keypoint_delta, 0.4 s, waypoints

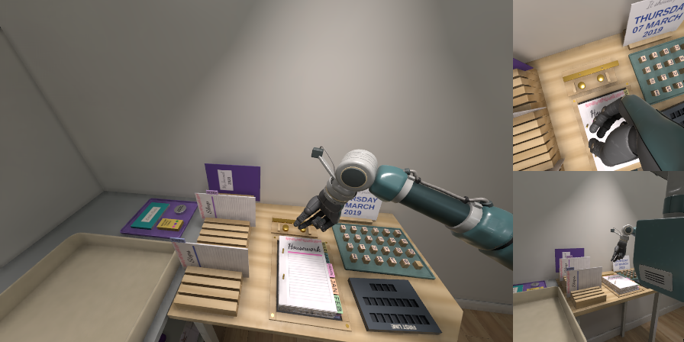R 122 396 331, -70 69 -17, 55 68 49, 6, tips 15 37 123, 23 58 125, 6 58 125, -10 40 66, -21 39 59. Base. Camera 581, 0 55 84, 100 0 0

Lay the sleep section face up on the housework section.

R377422546563550485563540507t500498502i500501501m500502501r500500501l500500500 B500500500
